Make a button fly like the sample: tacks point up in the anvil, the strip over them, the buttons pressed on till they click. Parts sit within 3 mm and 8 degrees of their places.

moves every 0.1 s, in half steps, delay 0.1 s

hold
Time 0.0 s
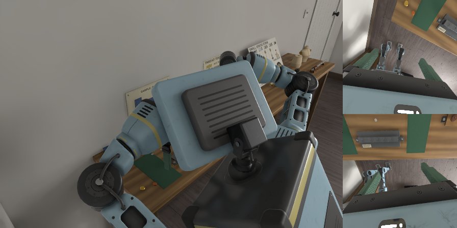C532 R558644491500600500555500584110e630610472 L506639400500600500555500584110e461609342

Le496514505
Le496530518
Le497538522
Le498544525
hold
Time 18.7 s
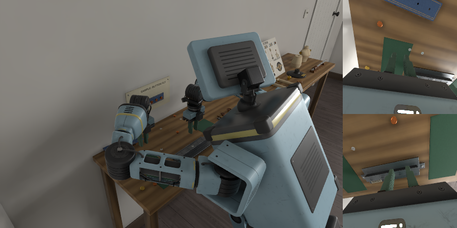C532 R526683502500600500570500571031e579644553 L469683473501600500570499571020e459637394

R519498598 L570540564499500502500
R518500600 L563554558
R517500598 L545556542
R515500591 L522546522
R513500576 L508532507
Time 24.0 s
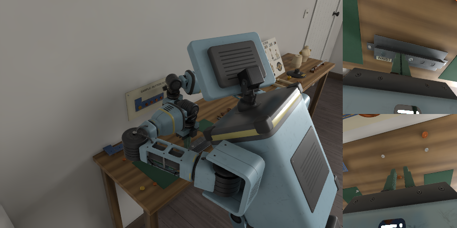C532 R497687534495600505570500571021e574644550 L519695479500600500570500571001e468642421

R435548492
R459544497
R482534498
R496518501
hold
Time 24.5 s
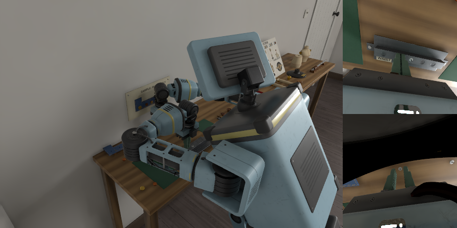C532 R483697533494600507570500571021e562648540 L518695480500600500570500571001e467642421

hold
hold
hold
R500506500 L499504502
R500514500 L499510502
R497518501 L499510502
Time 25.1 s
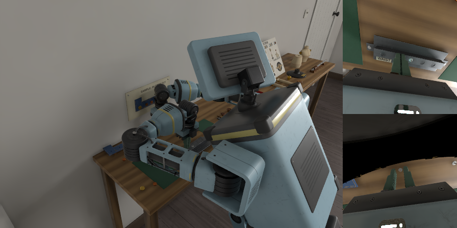C532 R482700533493600507570500571021e562649540 L518695480500600500570500571001e467642421

R497516501500500500488 L500508500
R500510500 L500506500
R500506500 L500506500
R500506500 L500504500
R500508500
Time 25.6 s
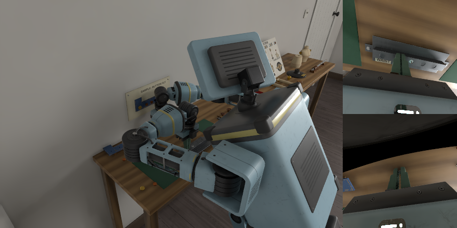C532 R482703533493599507570500571007e562651540 L518697480500600500570500571001e468643421

hold
hold
R500502500500500500493
hold
hold
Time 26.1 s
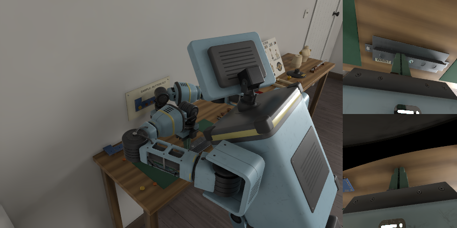C532 R482703533493599507570500571002e562651540 L518697480500600500570500571001e468643421

hold
hold
hold
L500500500
hold
hold
hold
L500500500500500500513
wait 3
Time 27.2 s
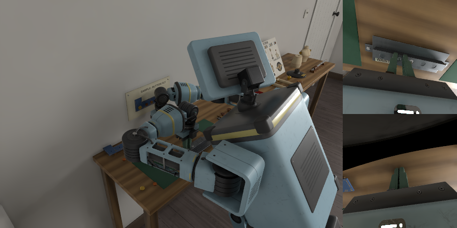C532 R482703533493599507570500571002e562651540 L518697480500600500570500571014e468643421

L498494499
L496480499
L485464495500500500516
L458448487
R500498500 L432444476
R502484501 L412460467
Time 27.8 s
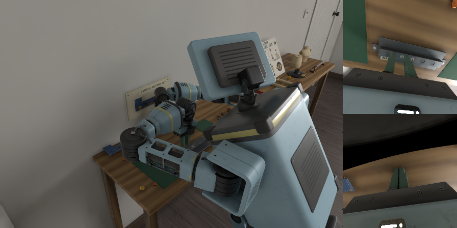C532 R482703533493599507570500571002e562651540 L514689478500600500570500571030e466640417

R509462492 L402478464
R524442478 L400490464
R541438463 L400498464
R560452450 L398500463e489500431
R572470439e536490531 L411500469e493498443
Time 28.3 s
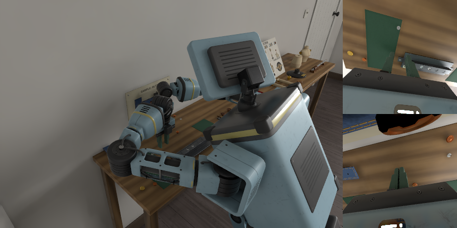C532 R487692528493599507570500571002e566647543 L487683469500600500570500571030e460639397

R576486434e533496527 L438500478e500500462
R578496433e531504522 L463502486
R578500435e522508516 L483502494
R578502435e519508512
R578504433e514506509
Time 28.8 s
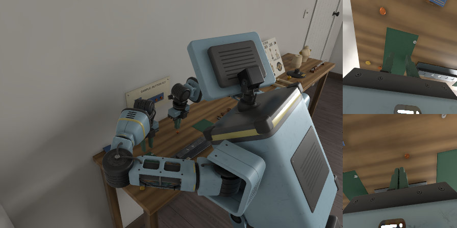C532 R508688510492599508570500571002e574647550 L472683463500600500570500571030e459639387

R578508433e510486507
R573516437e506484506
R561522446
R538528466
R518524483
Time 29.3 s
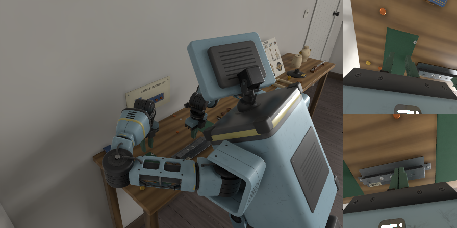C532 R526691495492599508570500571002e577646551 L472683463500600500570500571030e459639387

hold
hold
R500500500
hold
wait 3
R497504501
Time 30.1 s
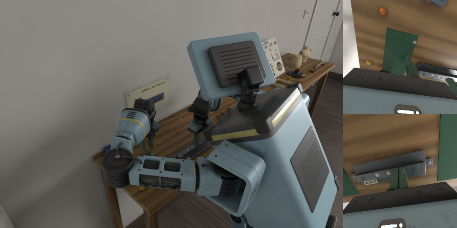C532 R530694491493599507570500571002e576648551 L472683463500600500570500571030e459639388

R497508501
R497508501
R500506500
R500506500
R500506500
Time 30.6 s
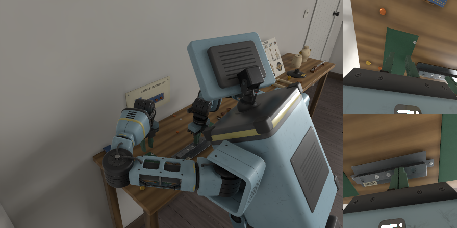C532 R530696492493599507570500571002e576649551 L472683463500600500570500571030e459639388

R500504500
hold
hold
R500500500
hold
hold
hold
R500500500500500500513
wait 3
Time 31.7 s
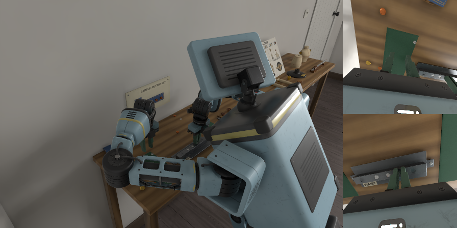C532 R530696492493599507570500571015e576649551 L472683463500600500570500571030e459639388

R499496502 L501498504500500500490
R498482506 L502494513
R493468521500500500506 L505500529
R485460554498500499500 L511522552
R477462583497500497500 L512546561
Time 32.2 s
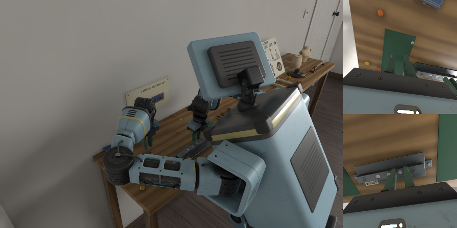C532 R529692494493599507570500571021e577647552 L472683467500600500570500571020e459639391

R473476596497500497500 L511564552
R470488600497500497500 L505566535
R471496602497500497500 L503550516
R471500604497500497500e524494510 L501530504
R471500602499500497500 L500514500
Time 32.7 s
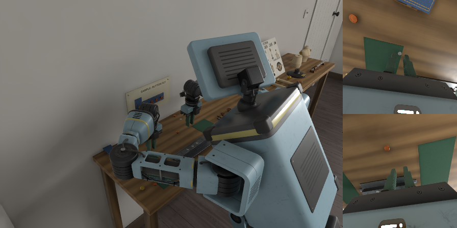C532 R522686520496600504570500571021e588645558 L475697478500600500570500571020e461646402

R471502604499500497500 L500504500
R471510602497500497500
R471522598497500497500
R474540588499500497500
R480552569
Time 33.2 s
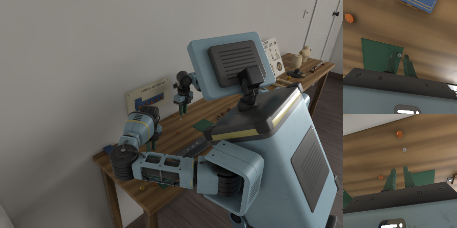C532 R514689548499600500570501571021e590646558 L475699478500600500570500571020e461646402

R488548538
R494536513e496508499
R497516501
hold
hold
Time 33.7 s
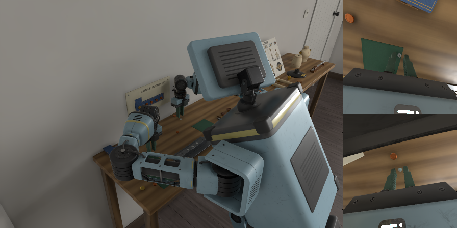C532 R511699558500600500570500571021e588649558 L475699478500600500570500571020e461647402

hold
hold
R498508499 L500506500
R498516499 L499512502
R500518500 L497516503
R500516500500500500488 L497514503500500500488
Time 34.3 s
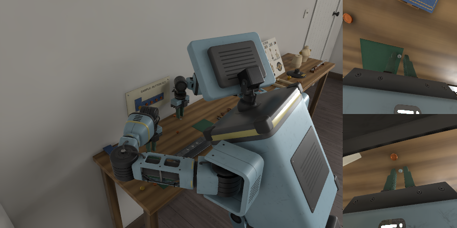C532 R511701558500600500570500571021e588650557 L475701479500600500570500571020e461647402

R500510500 L500508500
R500506500 L500506500
R500506500 L500506500
R500508500 L500508500
R500506500
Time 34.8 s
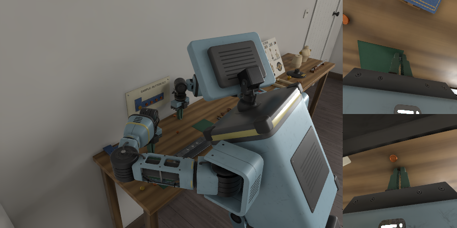C532 R511703558500600500570500571007e588651557 L474703479500600500570500571007e461649402

hold
R500506500501500498494 L500504500500500500493
hold
R500506500500500500500
hold
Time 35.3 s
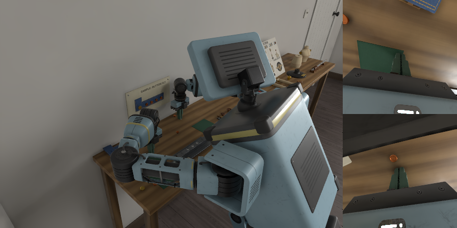C532 R511703558500600500570500571002e588651557 L474703479500600500570500571002e461649402

hold
hold
L500490500
L504474499
L520450498
L538436493e499462502
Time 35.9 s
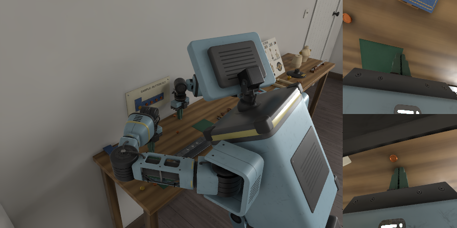C532 R511703558500600500570500571002e588651557 L475699478500600500570500571001e461648402

L562444489
L581464484
L590484483
L592498481
L588512482
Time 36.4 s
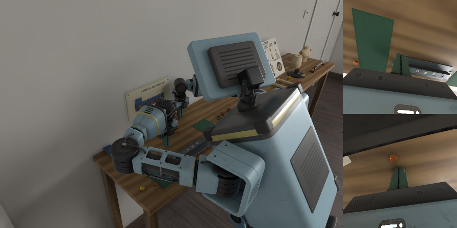C532 R511703558500600500570500571002e588651557 L496689474499600500570500571001e461641404

L578524485
L551528491
L525526495
L509516499
hold
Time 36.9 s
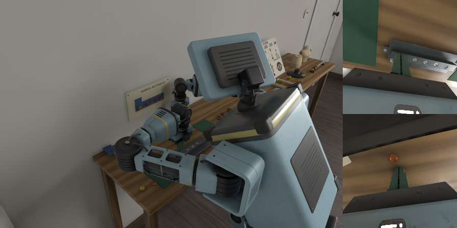C532 R511703558500600500570500571002e588651557 L510695471500600500570500571001e463644410

hold
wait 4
L497506501
L495510503
L496508501
L497506501
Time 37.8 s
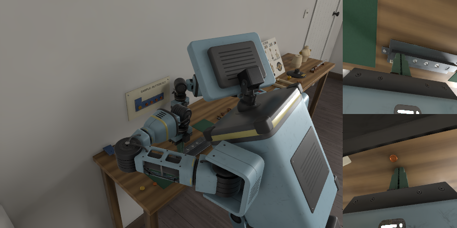C532 R511703558500600500570500571002e588651557 L510696472500600500570500571001e463645410

L500506500
L500506500
hold
L500504500
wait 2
L500500500
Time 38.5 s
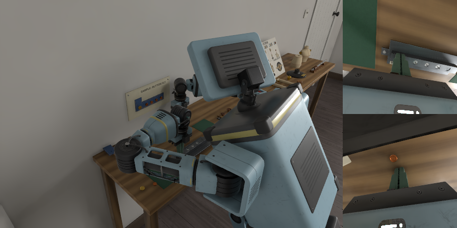C532 R511703558500600500570500571002e588651557 L510697472500600500570500571001e463646410

hold
hold
hold
L499500502500500500513
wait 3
R500500500 L498496499
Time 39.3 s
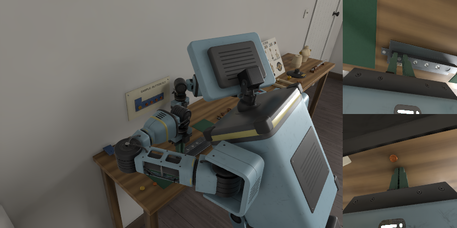C532 R511703558500600500570500571002e588651557 L510697472500600500570500571014e463646410

R501486498 L496484501
R504464489 L484472505500498500540
R512440468 L463464509500492500540
R523436447 L450466511500482500538
R533450424 L448476511500470500500
